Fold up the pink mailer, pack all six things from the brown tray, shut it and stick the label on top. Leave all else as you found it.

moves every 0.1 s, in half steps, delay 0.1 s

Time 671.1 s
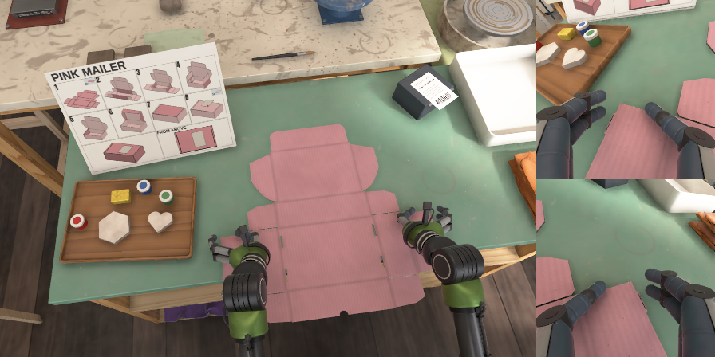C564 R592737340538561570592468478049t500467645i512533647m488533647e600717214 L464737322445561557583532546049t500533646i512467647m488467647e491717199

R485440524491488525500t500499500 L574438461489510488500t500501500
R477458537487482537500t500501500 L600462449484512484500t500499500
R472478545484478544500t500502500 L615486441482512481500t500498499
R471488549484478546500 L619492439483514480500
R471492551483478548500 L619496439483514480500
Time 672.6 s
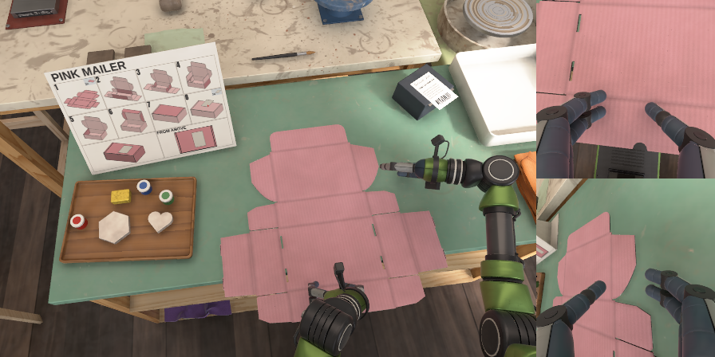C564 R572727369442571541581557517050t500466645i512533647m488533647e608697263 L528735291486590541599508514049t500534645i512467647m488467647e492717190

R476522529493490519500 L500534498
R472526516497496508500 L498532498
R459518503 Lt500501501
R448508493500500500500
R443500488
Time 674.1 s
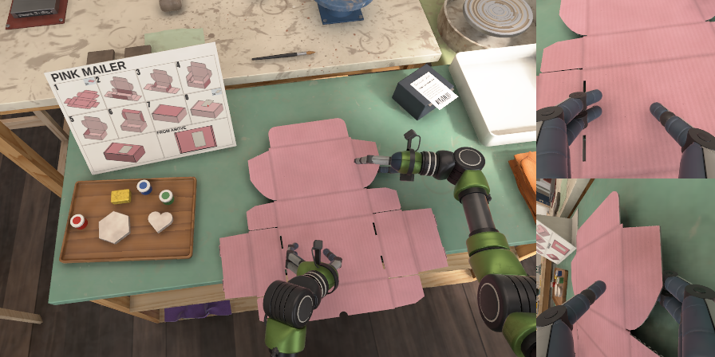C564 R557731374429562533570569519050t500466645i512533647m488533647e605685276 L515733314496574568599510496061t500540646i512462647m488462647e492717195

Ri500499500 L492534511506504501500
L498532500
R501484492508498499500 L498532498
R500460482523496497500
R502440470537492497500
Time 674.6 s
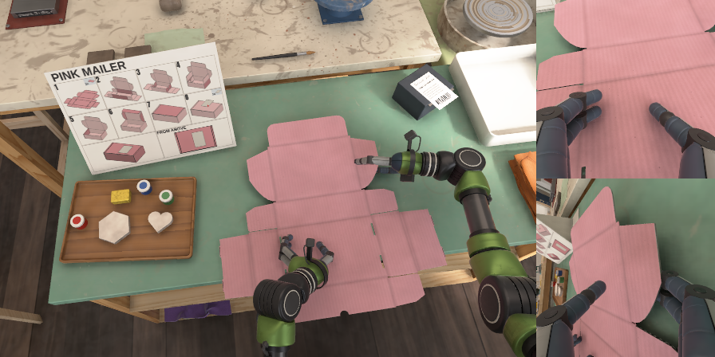C564 R557731373429562533569569520050t500466645i512534647m488533647e605685275 L513738319499568574599510493060t500539645i512462647m488461646e492717195

R504428458547492496500i500497500
R505428448549490496500 Lm500501501
R506434438549490496500
R507440434549490498500i500496499m500499500
R508448426548490500500m500498500 Lm500502501
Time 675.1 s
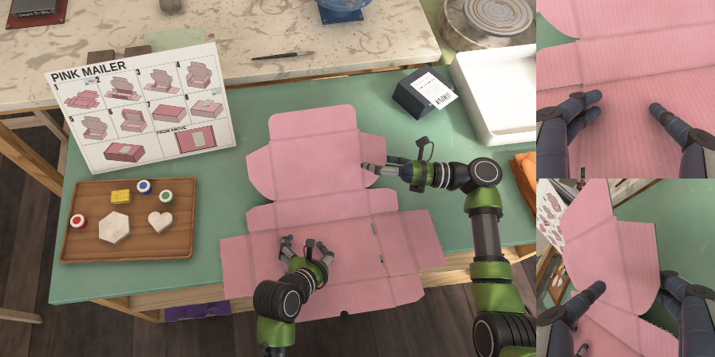C564 R558716364428551548570556545051t500466645i512534647m488534647e605699260 L513738319499567574599510493060t500539645i512462647m488461646e492717195

R509454420548490500500 Lt500501501
R510462411544490500500
R511470405542492500500m500496499
R513480401540492499500
R514492399540492499500i500500501m500495499
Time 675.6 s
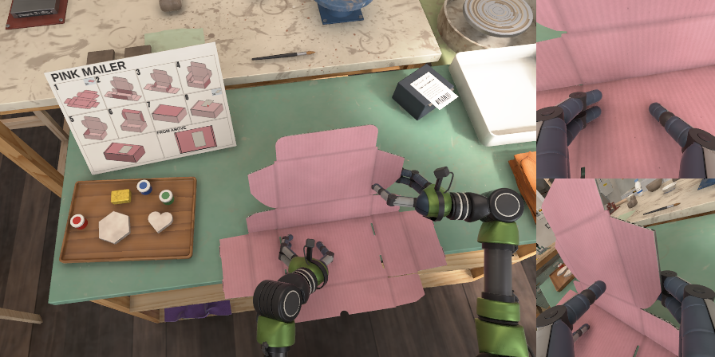C564 R561706346425532558566535567050t500466645i512531646m488536647e605710241 L513738319499567574599510493060t500539645i512462647m488461646e492717195

R514506397538492501500i500502500m500494499 Lm500502502
R514520399538494503500 Lt500501502
R513532401538494503500m500494499
R509532418532494502500m500494499 Lm500502501
R504522452520496503500m500494499
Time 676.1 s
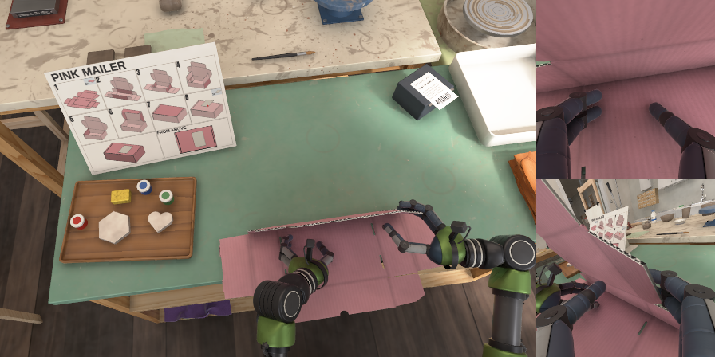C564 R564707323422512561562513577050t500466645i512532646m488534647e604716219 L513738319499567574599510493060t500539646i512462647m488462647e492717195

hold
hold
Lt500502500
Rm500493498
R495494522490500499500
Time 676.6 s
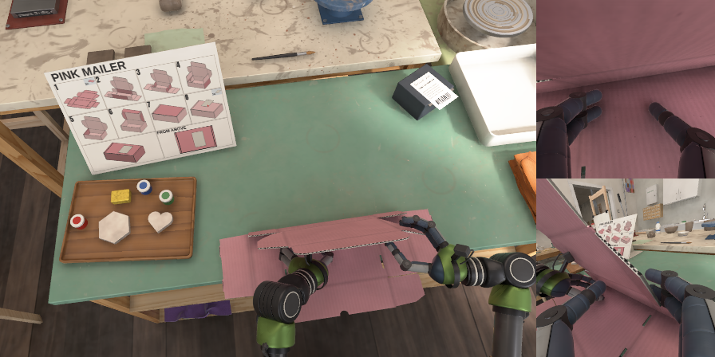C564 R565710317421506561561506579050t500466645i512533646m488534647e603717213 L513738319499567574599510493060t500539646i512462647m488462647e492717195

R486478561476500497500m500492498 Lm500502500
R479468600462502495500m500493499
R473472624454506496500
R475486630450508497500m500498500
R474502632448508497500m500500501
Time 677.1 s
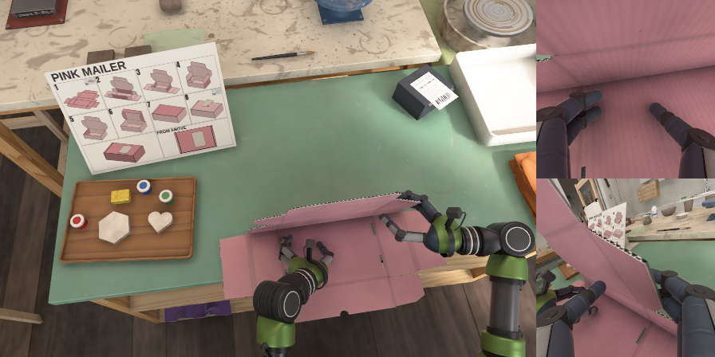C564 R561705333422520559562522575047t500466645i512533646m488528645e605715228 L513738319499567574599510493060t500539645i512462647m488462647e492717195

R503512613452510498500m500501501
R556518576464512495500m500502501
R585522513477518489500t500507500i500493500m500501500 L498532498492498503500
R563526440485526476500t500512500i500489500 L500532500486498502500
R520528384488534466500t500512500i500488500 L500532500480498501500
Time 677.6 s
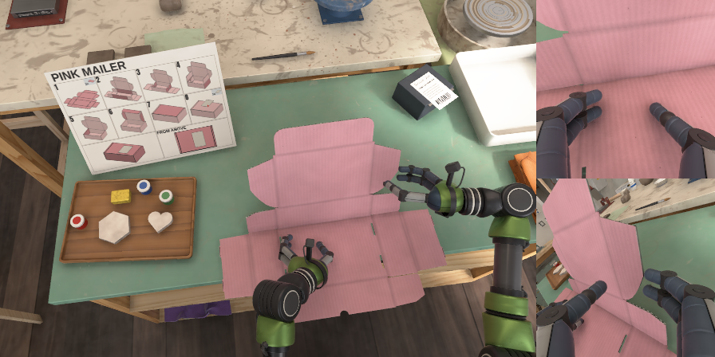C564 R570709349428540557570538560043t500469645i512530646m488529646e608708246 L513738319499568573599510493060t500539645i512462647m488462646e492717195

R487528355491538460500t500512500i500489500 L498532500478496501500
R476526347493538461500t500503499i500498500m500498500 L496532499478496501500
R474528349497534463500t500511496i500493498m500489498 L496532499476496501500
R473530351502526470500t500504500i500496500m500494500 L498534500476496501500
R471536353507514479500t500502501m500489501 L498534500476496501500m500503501
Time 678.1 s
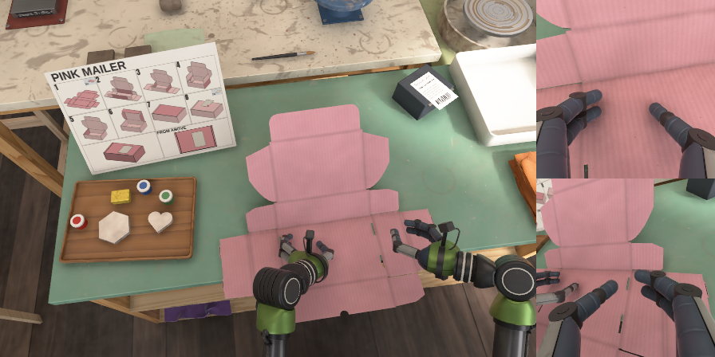C564 R568716317461560570592517536020t500484644i512518646m488524645e602717209 L513738320499577564599509492060t500539645i512462647m488462646e492717202

R469542355512504485500t500499502i500498501m500491501 L498534498476496501500
R467546356513498490500t500506498i500495499m500495499 L498534498476494501500
R464550360515496492500t500520491i500484494m500488495 L498536498476494501500
R464558364517498494500t500502500i500499500m500498500 L498536498476494501500
R465578384519502496500t500506498i500494498m500491498 L499536496478494501500t500502502
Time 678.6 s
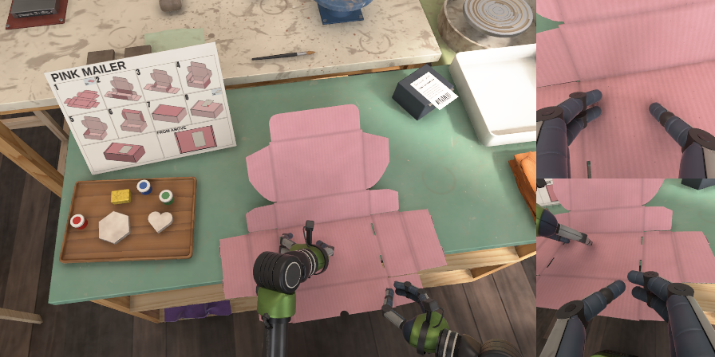C564 R560727282470555578594503534000t500496640i512507643m488511644e610706161 L513738320498585552599507491060t500539645i512462647m488462646e493715211

R472608424524510501500t500489505i500507503m500503503
R479624479524516503500t500492503
R481616538520518503500
R481572564512514502500 Lt500503501
R485512548500506500500
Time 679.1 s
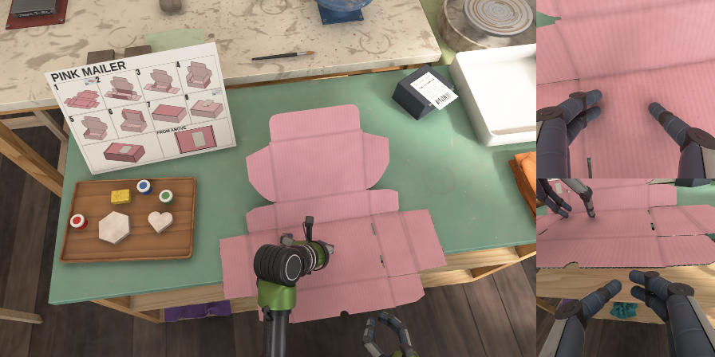C564 R556748276477543587597500526010t500486645i512513646m488514647e627701158 L513737320498587548599506492059t500538646i512462647m488461647e493714213

R493466521490502499500 Lm500504501
R499442506482500496500
R499436510478500495500 Lm500504501
R497434520477500493500 Lt500503500m500504500
R496436528475500493500
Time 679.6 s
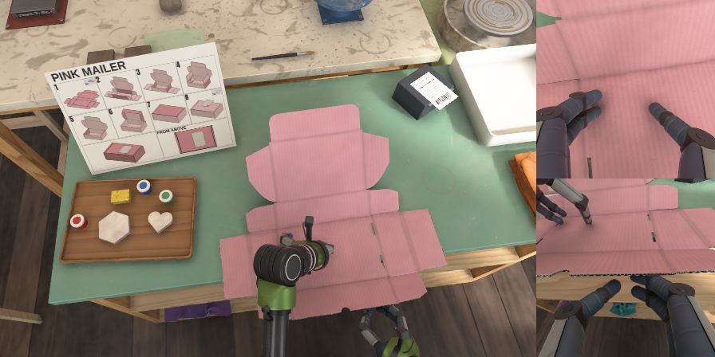C564 R554740281478551583597501525011t500485645i512514646m488514647e624705163 L513737320498587548599507492060t500539646i512462647m488461647e493714213

R495440536475500493500 L497538494494498501500
R494448544473502492500 Lt500503501
R491456553471502492500 L499536494
R490464561471500492500
R489474567471500490500
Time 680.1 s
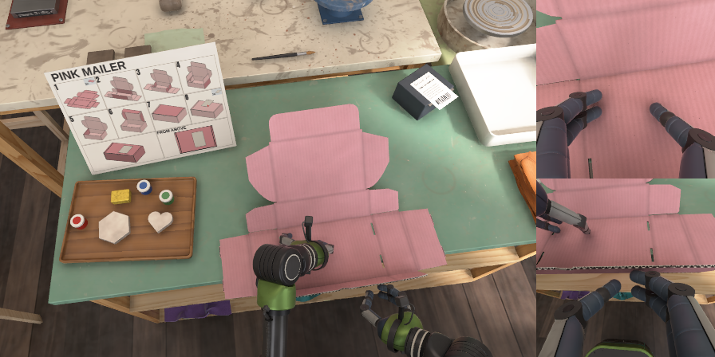C564 R553729289482568571597501524011t500485645i512514646m488514647e614712175 L513738320498587548600506493060t500540645i512462647m488462646e493714213

R489488569471500490500i500501501 Lm500504501
R487500569473500492500
R487512567476500495500 Lm500503502
R490524563480498495500
R497516536i500503501
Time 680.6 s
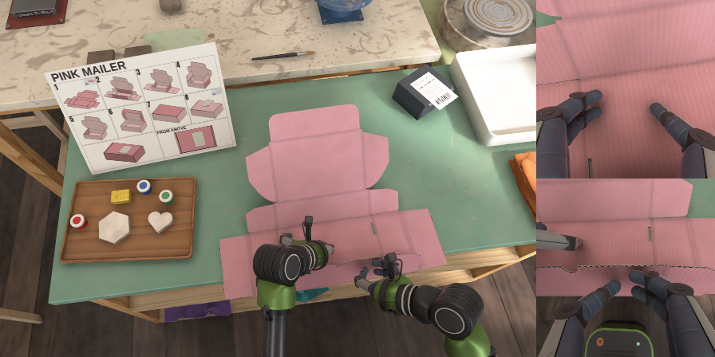C564 R551728303487583554597500524010t500485645i512512646m488514647e602717203 L513738320498588548600506493060t500540645i512462647m488462646e493714213

R510484485504498501500 Lt500502501
R532454460511498508500i500504502
R554440475504496519500i500505502
R568444519488492527500
R572456562474488531500 Lt500501501
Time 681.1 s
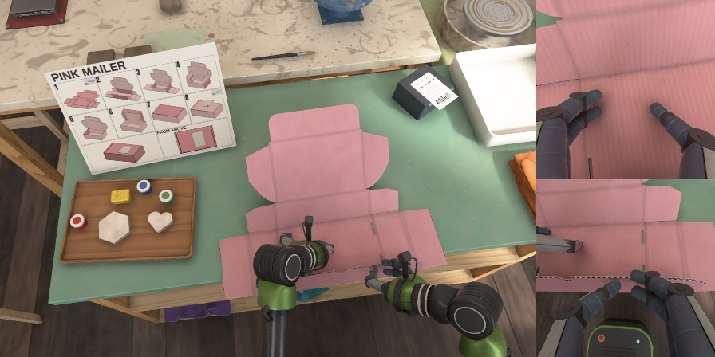C564 R557721300481581555597506525012t500485645i512515647m488514647e603717200 L513737320498587548600507493060t500540645i512462647m488462647e493714213

R570468592465484534500t500492500i500506499m500508500
R566478608463482535500t500485500i500512499m500515500
R559492615467482536500t500487500
R549510620477480537500
R538526622485480536500m500503500 Lm500502501
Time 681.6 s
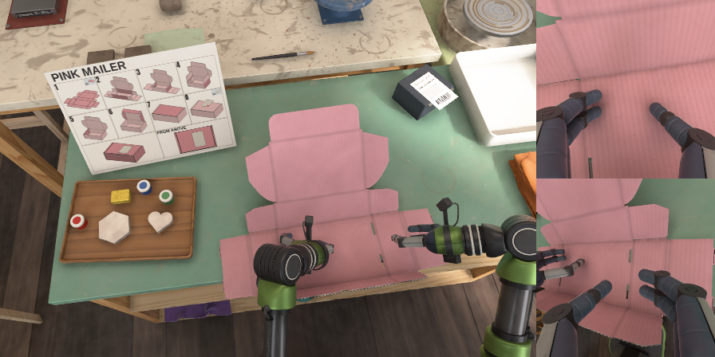C564 R571716320453583531587538532036t500473645i512526647m488526647e603714229 L513737320498588548600507493060t500539646i512462647m488462647e493714213

R532536625489480537500m500501500
R527538619489484535500
R521538602492486529500
R515538587495488526500
R507540568495490520500
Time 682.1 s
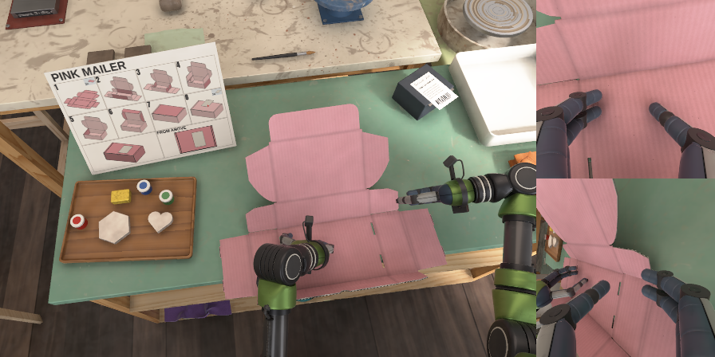C564 R578723347427567514566564539040t500471645i512528647m488528647e613697262 L513737320498588548600506493060t500539646i512462647m488462646e493714213

R496548542496494512500
R487548518
R487534504 Lm500503501
R494516501 Lt500502501
hold
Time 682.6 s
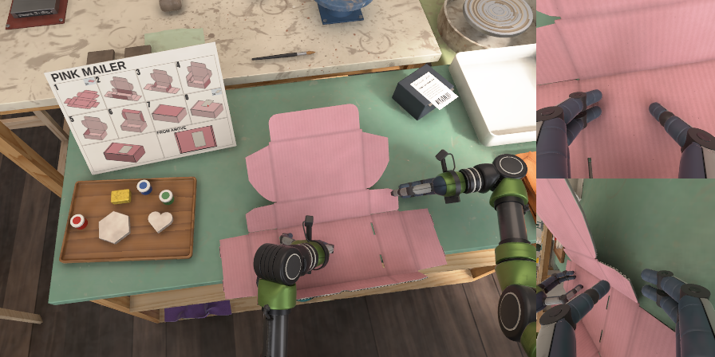C564 R577731353423563511561568540040t500471645i512528647m488528647e614688271 L513737320498588548600506493060t500539646i512462647m488462646e493714213

hold
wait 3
R496502503
R495502505
R495502505 Lm500504502
Lt500503501
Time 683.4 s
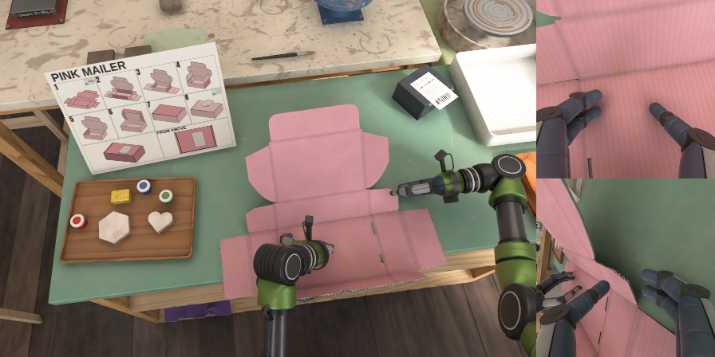C564 R576732353423563511562568540040t500471645i512528647m488528647e614688272 L513737320498588548600506493060t500539646i512462647m488462646e493714213

hold
hold
R482504500 L497534494
R466508497 L497530494m500503501
R454510496
R455506492
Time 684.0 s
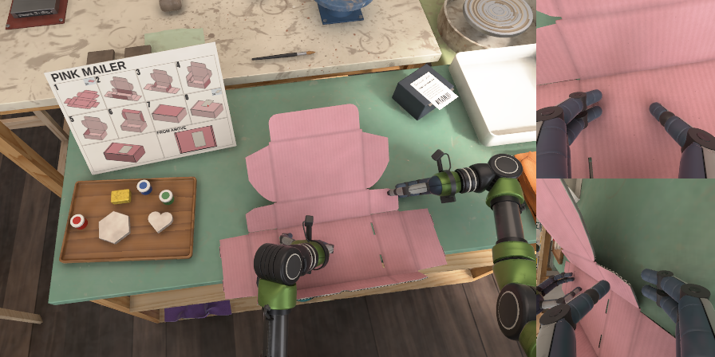C564 R574732353424564511562568540040t500471645i512528647m488528647e613688272 L513737320497588548600507493060t500540646i512462647m488462647e493714213

R468490482503502492500
R482472467506508485500t500501500i500499500m500499500 Lt500501501
R488458454509514477500t500503499i500497499m500498499 Lm500502501
R479456445510518471500t500509498i500493499m500493499
R463460445511520465500t500514496i500489497m500488497 Lt500501500
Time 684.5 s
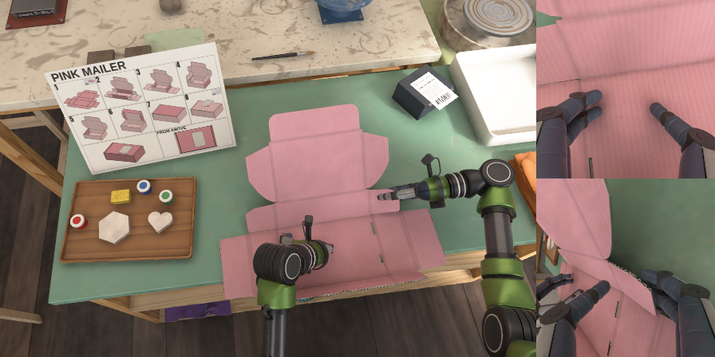C564 R568729348430569516569561539039t500472645i512527647m488528647e608698261 L513737320498588548600507493060t500540646i512462647m488463647e493714213

R448468449513522459500t500513496i500490497m500488497 L499530494m500502501
R437478457514522455500t500515494i500488496m500486495
R428488466514522453500t500492503i500505502m500503501
R424496478512520459500i500507503m500506503 Lm500501501
R423504490506516467500i500509504m500510504
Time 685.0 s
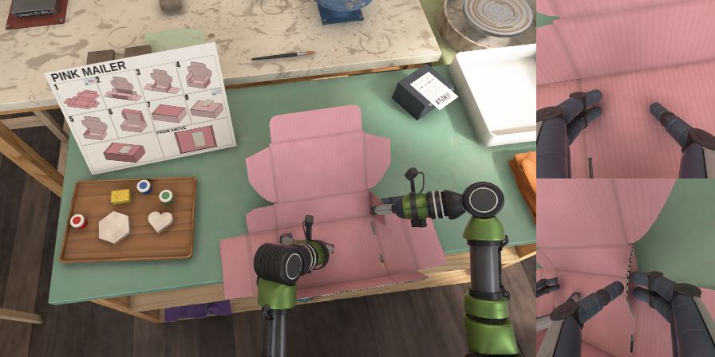C564 R558723338459585533590532531010t500488640i512515643m488516643e600709244 L513737320497588548600507493060t500540645i512462647m488462647e493714213

R454508496495514475500i500506502m500504502
R504508499478510481500t500499501m500499500 Lt500500501
R542510502465504487500t500504501i500499500m500494500
R554512505457496490500
R548514506452488494500t500505500m500499500
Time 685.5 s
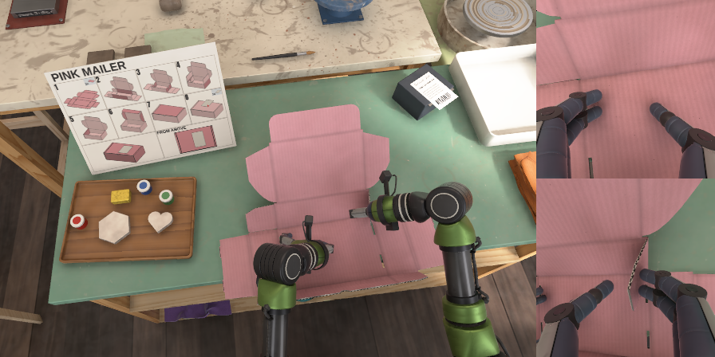C564 R552725337480594529597515520031t500477646i512526647m488523647e594708246 L513737320497588548600507493060t500540645i512462647m488462647e493714213

R539516507454480496500t500504498i500495498m500497498
R531514506460478499500t500515494i500485496m500487496
R522512503468480500500t500523489i500479493m500480493
R512508502478486501500t500526486i500477491m500478491 Lm500501501
Rt500489505i500504503m500507503
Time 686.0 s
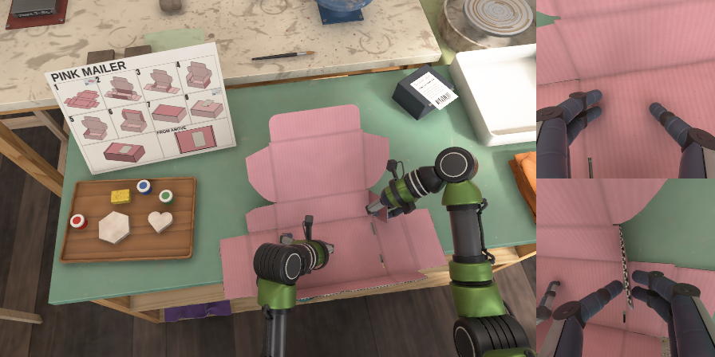C564 R561728337481598495594520527002t500492641i512513644m488511644e596698261 L513737320498588548600507493060t500539646i512462647m488462647e493714213

R502502500t500484507i500509505m500509504
Rt500482507i500511505m500510504
Rt500492503i500505502m500505502
Rt500500499i500501500m500500499
R498500500t500503499i500499499m500498499
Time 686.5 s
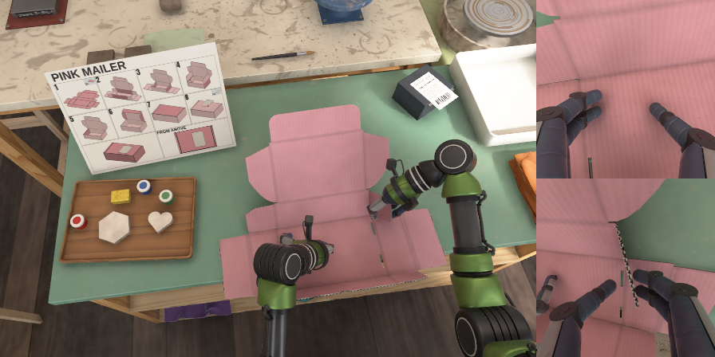C564 R562729337481598490593521529023t500478647i512518647m488519648e596696264 L513737320498588548600507493060t500539646i512462647m488462647e493714213

Rt500505499i500496499m500495499
R498500498504502501500t500505500i500494500m500494500
R497502494508502501500t500505500i500495500
R497502494t500505500i500495500m500494500
Rt500505500i500494500m500494500
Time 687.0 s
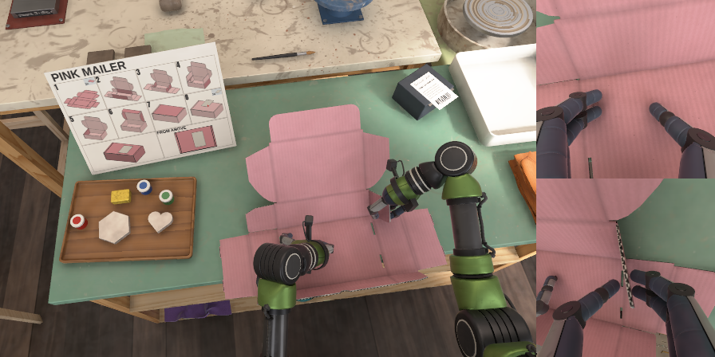C564 R562729337481598492593521529012t500485646i512513647m488514647e596697263 L513737320498588548600507493060t500539646i512462647m488462646e493714213

R498500500502500500500t500505500m500494500
Rt500505500i500494500m500493499
Rt500505500i500495499
R498500500t500503498i500497498
R493502493511508493500t500515492i500488494m500488494
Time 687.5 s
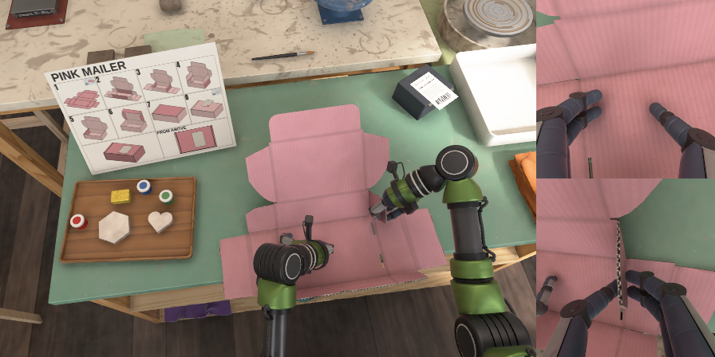C564 R562729336480598494593521529000t500490646i512508647m488508647e596698261 L513737320498588548600507493060t500539646i512462647m488462647e493714213

R486506484522520485500t500525484i500480489m500479489
R481508477533528480500t500529481i500476487m500475486
R479508475535532480500 Lm500501501
R479510477537534481500t500527482
R479512479537536483500
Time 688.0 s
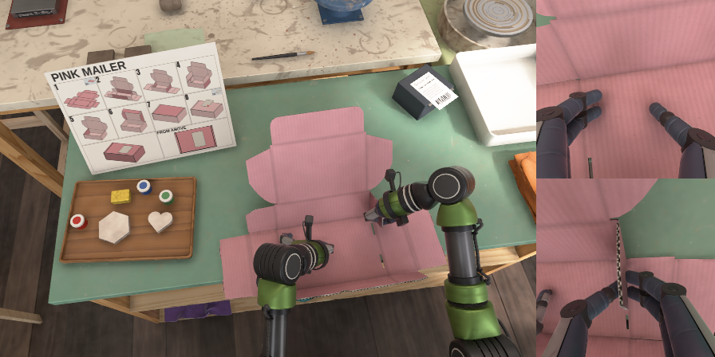C564 R559730334491599513598507518000t500493644i512506646m488507647e594706250 L513737320498588548600507493060t500539646i512462647m488462646e493714213

R476514481536536485500i500477487
R476514483536536487500
R478516485536538489500
R478516485536540491500
R477516489535540493500
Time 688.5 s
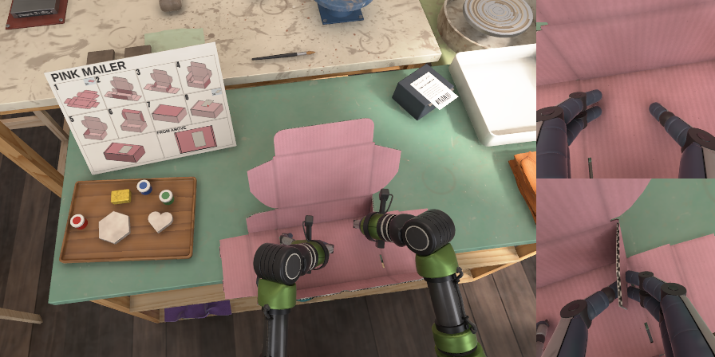C564 R555733330512590541599493486000t500493644i512506646m488507647e592714228 L513737320498588548600507493060t500539646i512462647m488462646e493714213

R477518491535540495500
R477518493535540497500
R476518495534540499500
R480520495526528501500
R486524496
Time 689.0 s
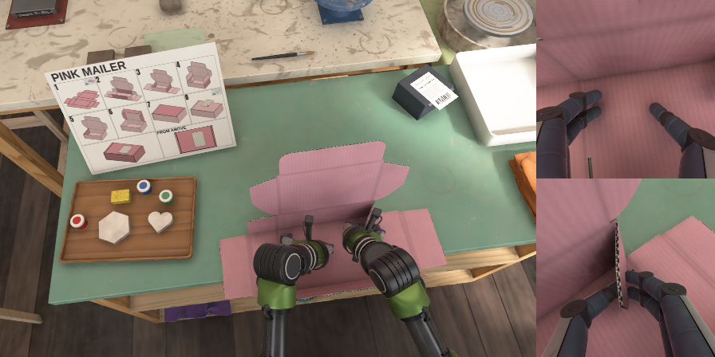C564 R551736329531576557589497455000t500493644i512506646m488507647e593716218 L513737320498588548600507493060t500539646i512462647m488462646e493714213

R492530497
R494536497
R494538497
R494538497496500501500
hold
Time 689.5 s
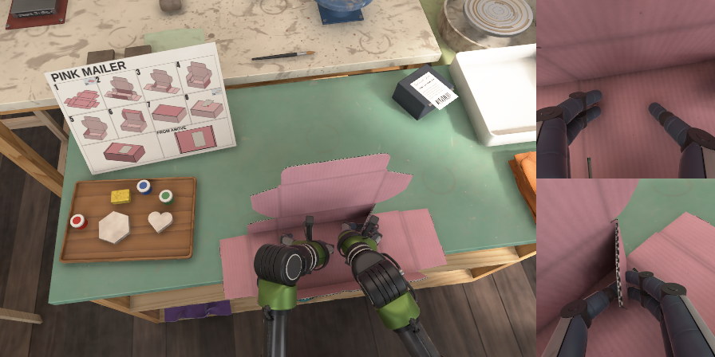C564 R551737329533573560588501452000t500493644i512506646m488507646e593716217 L513737320498588548600507493059t500538646i512462647m488461647e493714213

hold
R497518496
R501502496492496501500 Lt500502500
R506494497482484502500
R512488498469470502500 Lm500502501
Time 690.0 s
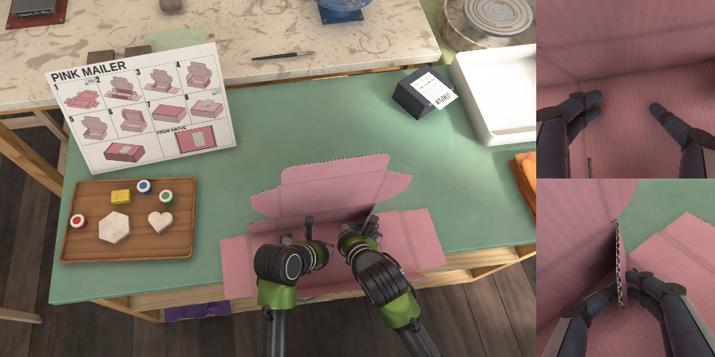C564 R551737329532574559588499453000t500493644i512506646m488507646e593716217 L513738320498588548600507493060t500539645i512462647m488462646e493714213

R516482500461460503500
R518480504459456505500 Lm500501501
R517480508459456507500
R519480511458458509500
R518482515458458511500 Lt500500501m500501501
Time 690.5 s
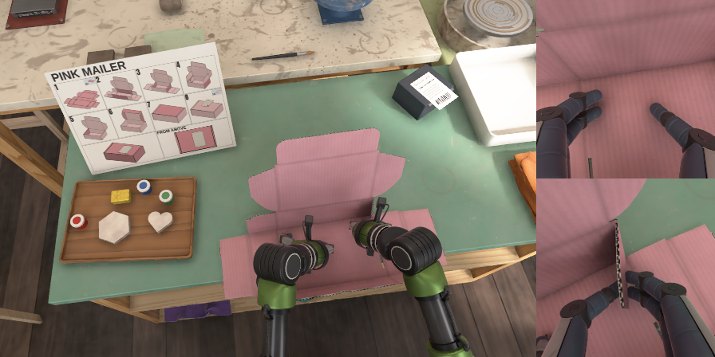C564 R555733330515589543598492482000t500493644i512506646m488507646e592715226 L513738320498588548600507493060t500540645i512462647m488462646e493714213

R520482517458460515500
R520484519457462516500
R521486521457462518500
R521488525457464520500
R519488525459468521500t500521488i500482491m500481490
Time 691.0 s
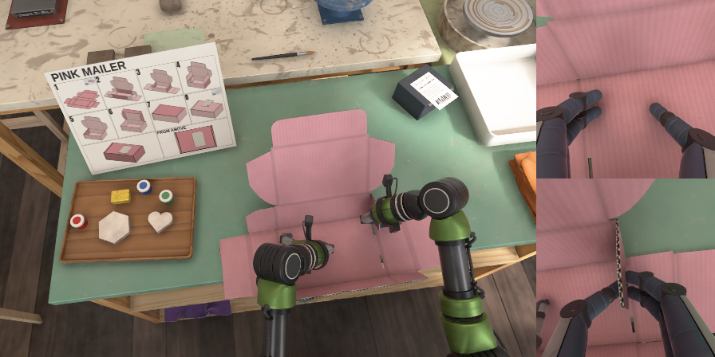C564 R559730333495599514599503514000t500493644i512506646m488507646e593707246 L513738320498588548600507493060t500539645i512462647m488462646e493714213

R514492518472478514500t500507496i500494497m500493497 Lt500500502m500501502
Rt500499500i500501500m500501500
Rt500498500i500502500m500502500
Rt500498500i500503500m500503500
Rt500497500i500504500m500504500
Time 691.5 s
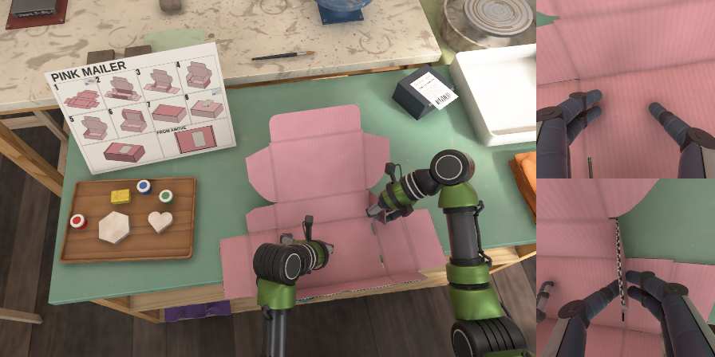C564 R561729335486599497596514525002t500490644i512509646m488509647e595700259 L513737320498588548600506492060t500539646i512462647m488462647e493714213

Rt500492500i500508500m500508500 Lt500501500m500501501
Rt500494501
Rt500495501
hold
hold
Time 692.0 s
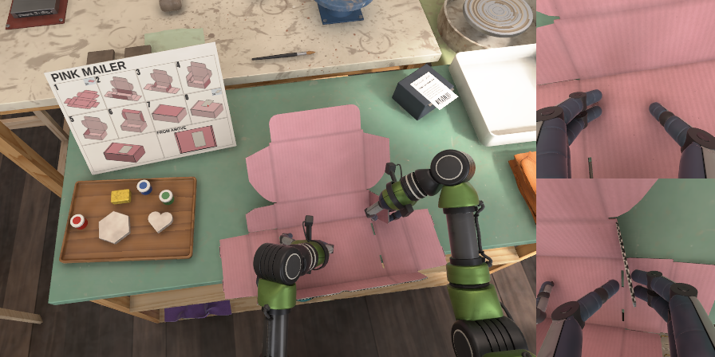C564 R561729335486599497596514525016t500483645i512516646m488517647e595700259 L513737320498588548600507493060t500539646i512462647m488462647e493714213

R498498502496500499500
R497498506494500499500
R497496508492500499500 Lm500501500
R497496508494500499500
R499496506496500499500 Lt500501500
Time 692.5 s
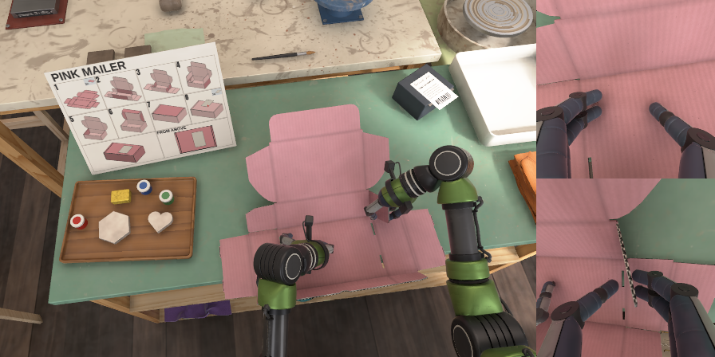C564 R561729336487599493596514524017t500482645i512517646m488517647e595698261 L513737320498588548600507493060t500539646i512462647m488462647e493714213

hold
Lm500501501
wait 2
R498502500
Lm500501502
R498502498 Lt500500501
R498502498
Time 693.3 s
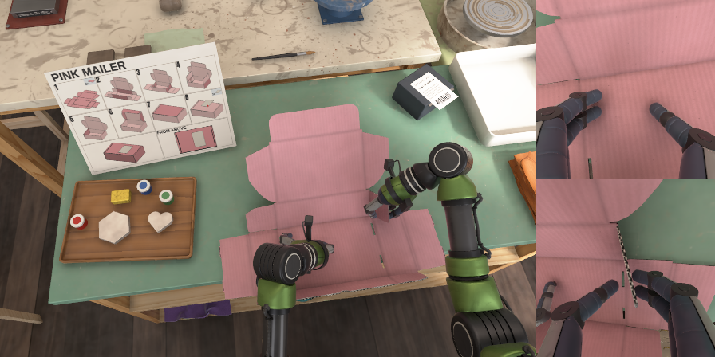C564 R561728337487599492596515524017t500482645i512517646m488517647e595697263 L513738320498588548600507493060t500539645i512462647m488462646e493714213

hold
hold
hold
R502502500499496506500t500505500i500496500m500494499
R502502500499494510500
Ri500496500m500494500
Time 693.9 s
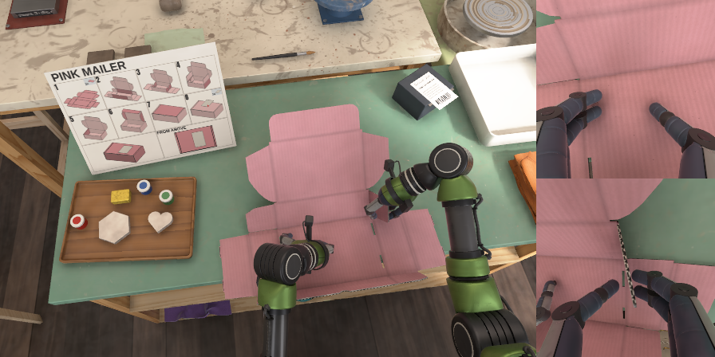C564 R561729336485599492595516525014t500484645i512515646m488515647e595697262 L513737320498588548600507493060t500539645i512462647m488462646e493714213

R500500500499496504500t500505500i500496500m500495500
Rt500505500i500496500m500496500
Rt500505500i500496500m500495500
Rt500505500i500495500m500495500 Lt500501502
R498502500502502498500t500501500m500499500
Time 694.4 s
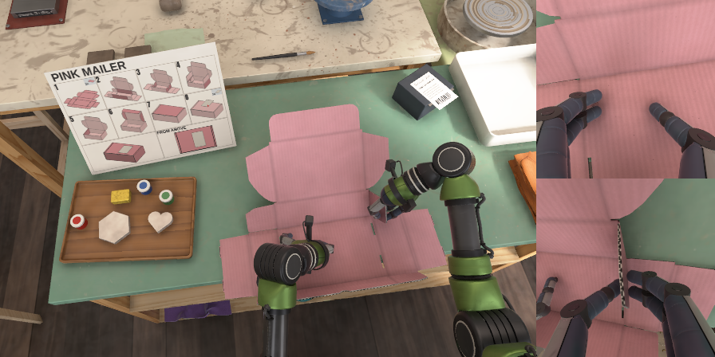C564 R561729336483598491594519527001t500491646i512509647m488509647e596697263 L513737320498588548600507493060t500539645i512462647m488462647e493714213

R493504491513510492500i500499500m500498500
R486506482526520485500t500512494i500492496m500490495 Lt500501501
R481508475535528480500t500524486i500483491m500481490
R479508475537532481500t500531480i500477487m500475486 Lt500501500
R479510477539534481500t500529481
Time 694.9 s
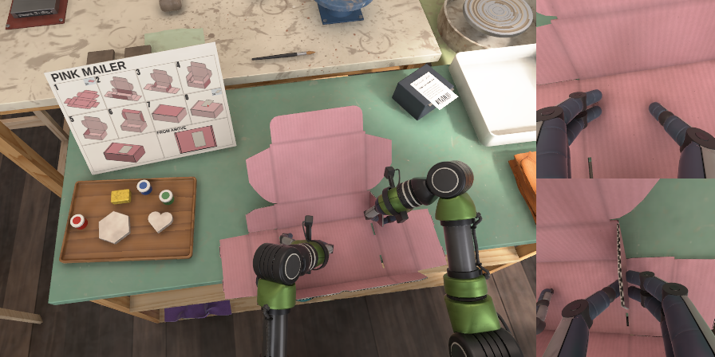C564 R559730334491599508598507517000t500493645i512507646m488508646e594703254 L513737320498588548600506492060t500539646i512462647m488462647e493714213

R479512477539534483500
R479512479538536485500
R478514481538536487500 Lm500501501
R478514483538536489500
R478516485538538491500
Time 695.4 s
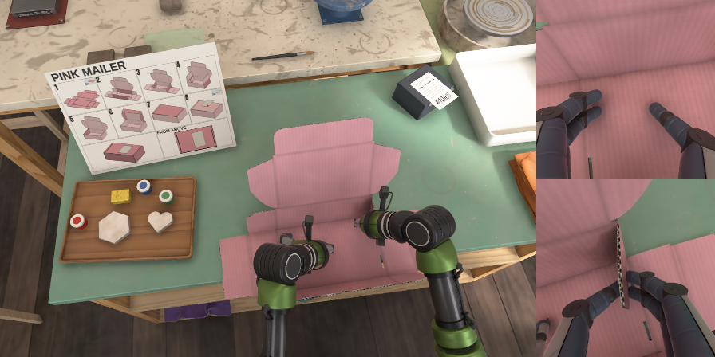C564 R555733330512591539599493487000t500494644i512507646m488508646e592713231 L513737320498588548600507493060t500539646i512462647m488462647e493714213

R478516487537538493500
R477516489537540495500
R477518491536540499500
R479518493534538501500
R483518494524526501500
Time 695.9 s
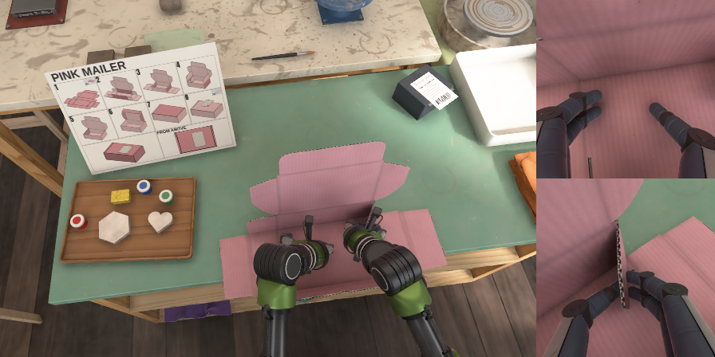C564 R552735329528579555591496459000t500494644i512507646m488508646e593716221 L513737320498588548600507493060t500539646i512462647m488462647e493714213

R489518494 Lt500501500
R493522495
R495526495
R494534497
R494538497
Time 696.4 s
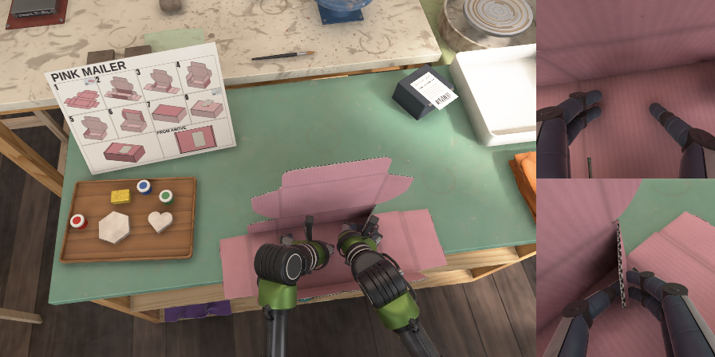C564 R551737329533573560587500451000t500494644i512507646m488508646e593716217 L513738320497588548599507493060t500539645i512462647m488461647e493714213

R494540497
Lt500502501m500502500
hold
hold
L494488483t500492501i500508500m500509500
L490446468t500488500i500512500m500512500
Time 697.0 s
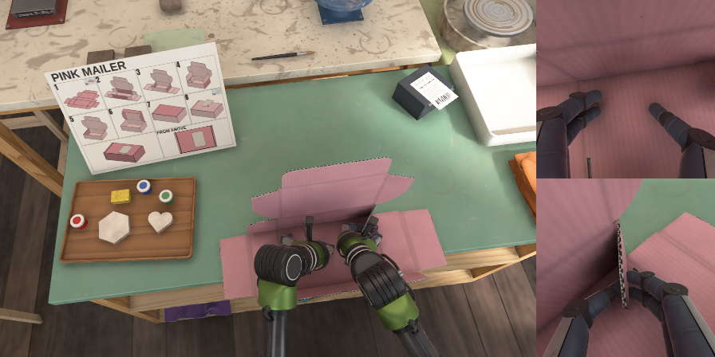C564 R551737329533572560587500451000t500494644i512507646m488508645e593716217 L513738320498588548600507493060t500538645i512462647m488461646e493714213

L487404462t500488500i500512500m500512500
L483388461498498498500t500487500i500512500m500512500
L462402471496496485500t500488500i500513500m500512500
L438424482496490469500t500489500i500512500m500512500
L418454497494486455500t500494500i500506500m500505500
